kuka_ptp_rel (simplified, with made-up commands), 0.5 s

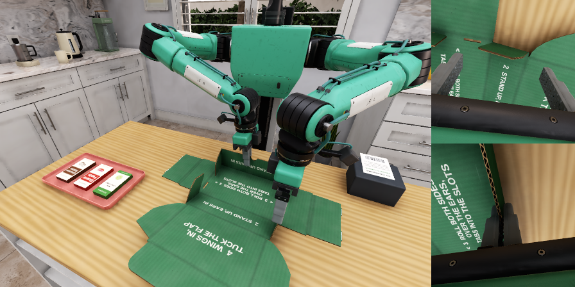R joints 100 14 -114 96 98 -60 -4, 554 34 52, 2 14 -99, -99 13 -1, 3. L joints 96 21 -103 61 100 -83 -57, 750 156 113, 0 0 -100, 99 -12 0, 99. Torso joints 555. Base. Camera 1108 124 471, -79 -29 -53, -35 94 0

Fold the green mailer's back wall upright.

R: PTP_REL {A1 -0.48, A2 -0.16, A3 -0.35, A4 -0.16, A5 -0.50, A6 0.44, A7 0.15}
R: GRIP(0.1)
L: PTP_REL {A1 -3.32, A2 0.93, A3 -1.44, A4 2.12, A5 -1.86, A6 4.11, A7 1.37}
L: GRIP(98.9)
SET_torso({t1 6.3})
